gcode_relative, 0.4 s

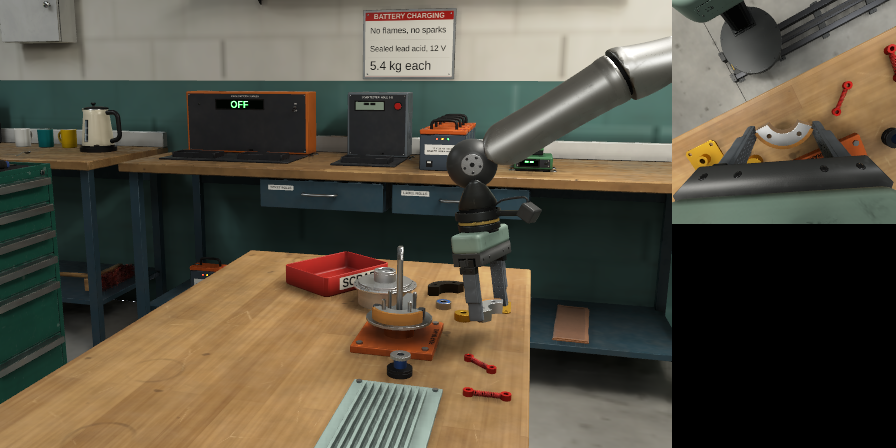R 465 32 57, -16 7 -98, 36 93 0, 80. Camera 418 1104 406, 26 -94 -21, -96 -27 0

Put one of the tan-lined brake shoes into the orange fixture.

G91 G1 X45.4 Y6.8 Z78.9 A-0.1 B-0.1 C-26.8 S70.1
